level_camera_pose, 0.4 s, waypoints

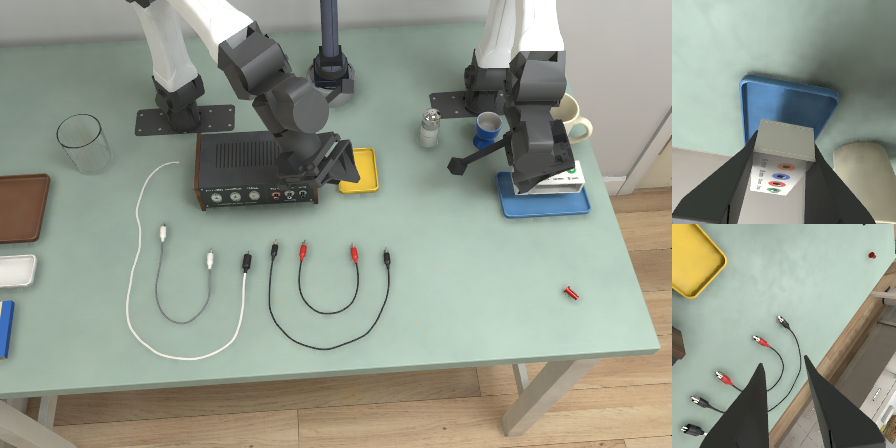R 8 848 600, 46 82 -34, 76 -57 -32, 38. L 321 939 660, 43 90 2, -4 0 100, 47. Camera 998, -1 86 52, 100 1 0
R502712400546582466576443468038 L580735415543590502496500600047

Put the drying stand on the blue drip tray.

R501712400546581464576443469038 L581740414543590503494500600043
